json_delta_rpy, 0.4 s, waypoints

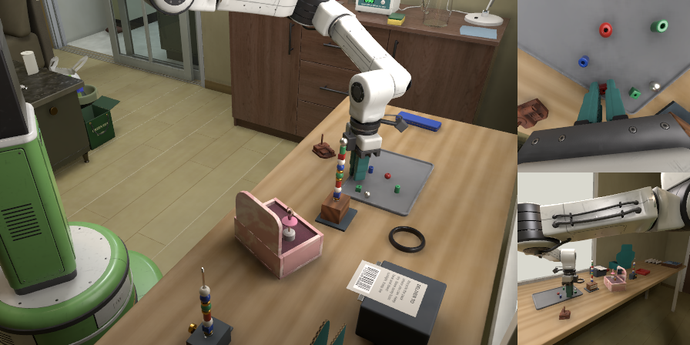R 680 -320 783, 0 0 -100, -17 -98 0, 13. Base. Camera 60 -1052 1413, 36 75 -56, 90 -43 0

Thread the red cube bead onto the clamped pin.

{"arm": {"position": {"x": -1.6, "y": -0.9, "z": 35.3}, "rotation": {"roll": 0.0, "pitch": 0.0, "yaw": -0.3}, "grip": 0.09}}
